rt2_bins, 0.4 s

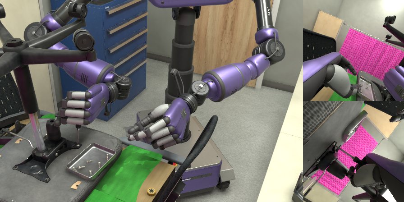R 526 -749 910, -6 -99 11, 100 -6 4, 0, tips 61 113 179, 36 74 111, 9 70 111, -18 66 103, -39 65 96. L 657 -450 837, -8 -91 -41, -97 17 -19, 24, tips 26 -47 218, 36 -117 220, 4 -76 130, -17 -70 115, -37 -68 104. Camera 1647 -705 1605, -81 26 -52, 29 96 2

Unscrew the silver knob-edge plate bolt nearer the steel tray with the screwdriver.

0 128 129 127 128 128 128 255 128 128 128 128 127 128 128 128 128 128 128 128 128 128 128 128 128 128 128 128 128 219 128 128 128 128 128 128 128 128 128 128 128 128 128 128 128
